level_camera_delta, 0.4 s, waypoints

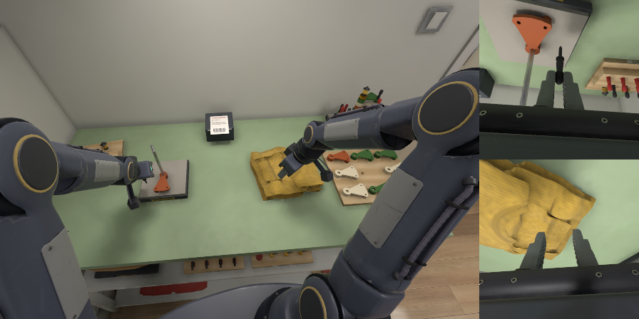R 152 603 468, -22 95 24, -75 -1 -66, 36. L -320 603 458, -14 81 57, -97 0 -23, 11. Base. Head -15 49. Camera 728, 0 76 65, 100 0 0

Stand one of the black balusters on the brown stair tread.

R583515523517477518500 L527512496499500499496 B500500500
